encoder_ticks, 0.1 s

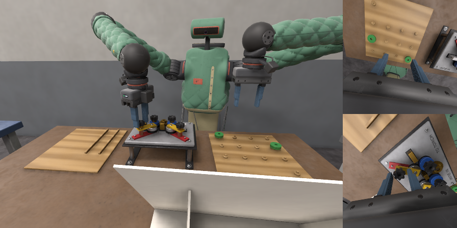R joints 128 33 -130 95 121 -72 153, 824 -183 136, 0 0 -100, -96 29 0, 38. L joints 123 44 -110 110 -68 86 69, 707 173 189, 0 0 -100, 14 -99 0, 60. Torso joints 533. Camera 1300 44 376, -90 -22 -38, -23 97 -1
3504,2418,565,3130,3421,1229,3791,38,3444,2547,795,3301,1278,3021,2838,60,533

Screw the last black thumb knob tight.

3459,2447,634,3131,3372,1186,3503,38,3444,2547,795,3302,1277,3021,2838,60,533
